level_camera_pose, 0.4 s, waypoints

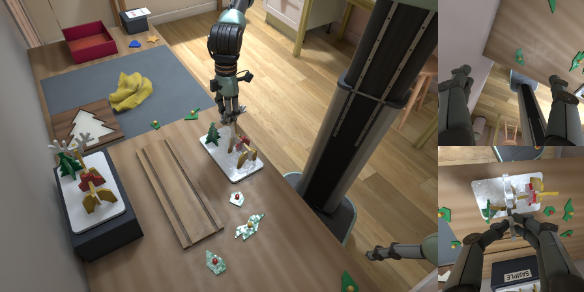R 22 600 618, 1 99 -15, 47 -14 -87, 2, tips 0 -10 145, 12 9 146, -12 10 147. L 339 515 137, 0 100 0, -81 0 58, 126, tips 0 75 145, 12 -74 147, -12 -74 147. Base. Camera 762, 0 76 64, 100 0 0
R506650404501599485547486413002t500500500i500500500m500500500 L585629284500600500419500558126t500500500i500500500m500500500 B500500500

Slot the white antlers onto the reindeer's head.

R505650404504599486547486413014t500492500i500507500m500507500
